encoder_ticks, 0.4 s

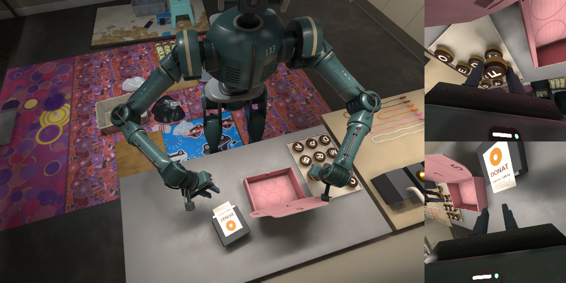R joints 52 56 -59 99 92 -65 23, 484 -195 160, 15 55 -82, 22 -83 -52, 30. L joints 67 37 -80 79 75 -105 5, 462 262 102, -31 23 -92, -60 -80 0, 50. Torso joints 421. Base. Camera 688 -209 946, -48 5 -88, 14 99 -2
2639,2685,1382,3180,3100,1308,2305,30,2810,2464,1142,2947,2896,849,2110,50,421,0,0,2048

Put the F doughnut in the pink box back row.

2638,2685,1382,3180,3100,1309,2305,30,2842,2406,1068,3023,2804,867,1840,48,422,0,0,2048
